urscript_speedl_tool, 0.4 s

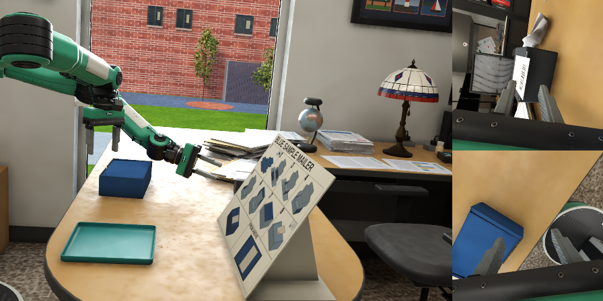R -329 342 1382, -1 100 0, -69 -1 -73, 73. L 4 421 1538, 95 26 -19, -26 96 1, 35. Base. Camera 502, 2 22 97, 100 -9 0

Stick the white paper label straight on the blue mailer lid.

speedl(in_tool([0.000, 0.000, 0.000, 0.00, 0.00, 0.00]), a=5) # right
rq_move(87) # right
speedl(in_tool([0.007, -0.016, 0.098, 0.02, -0.02, -0.02]), a=5) # left
rq_move(173) # left
set_base([0.000, 0.000, 0.000])
